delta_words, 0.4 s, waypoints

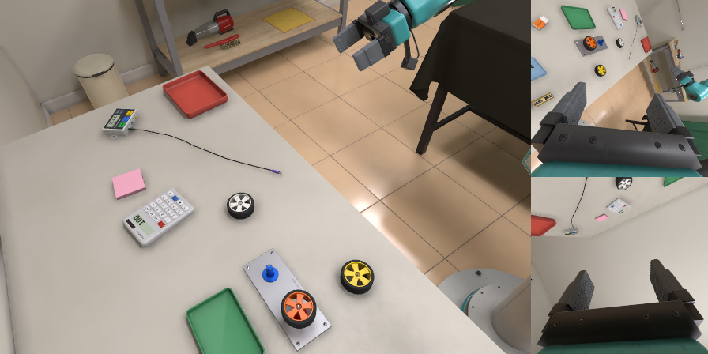R 145 382 663, -85 43 -29, 26 -14 -96, 88. L 301 356 114, -66 48 58, 22 -62 76, 94. Camera 690, -6 75 66, 100 8 0

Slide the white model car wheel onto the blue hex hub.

R left 30 down 26 near 25 tipaway 17 ccw 18 tipleft 3 L right 0
